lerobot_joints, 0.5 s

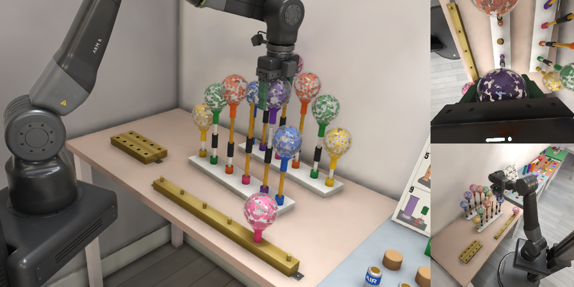R joints 39 40 63 0 77 76, 467 -418 308, -1 0 -100, 91 -42 -1, 80. Torso joints 458. Base. Camera -518 -669 661, 83 35 -43, 41 -91 4
{"j1.pos": 39.2, "j2.pos": 39.9, "j3.pos": 62.8, "j4.pos": -0.3, "j5.pos": 77.4, "j6.pos": 75.7, "grip.pos": 72, "t1.pos": 458.0, "forward.pos": 0.0, "left.pos": 0.0, "turn_left.pos": 0.0}

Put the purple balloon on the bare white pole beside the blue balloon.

{"j1.pos": 39.2, "j2.pos": 40.9, "j3.pos": 64.3, "j4.pos": -0.3, "j5.pos": 74.8, "j6.pos": 75.7, "grip.pos": 69, "t1.pos": 458.1, "forward.pos": 0.0, "left.pos": 0.0, "turn_left.pos": 0.0}
